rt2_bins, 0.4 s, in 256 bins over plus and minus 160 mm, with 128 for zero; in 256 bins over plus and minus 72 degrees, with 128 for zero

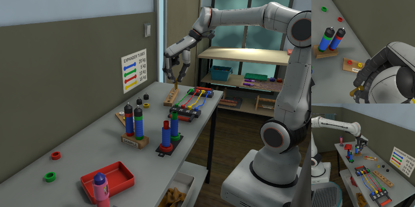R 534 3 240, 2 -1 -100, 70 71 1, 3, tips 21 52 176, 34 77 178, 8 75 177, -14 61 80, -31 60 72. Base. Camera -73 828 567, 61 -68 -41, -75 -66 -1

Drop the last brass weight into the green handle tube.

0 84 186 120 129 127 143 255 128 128 128 128 128 128 128 128 128 128 128 128 128 128 128 128 128 128
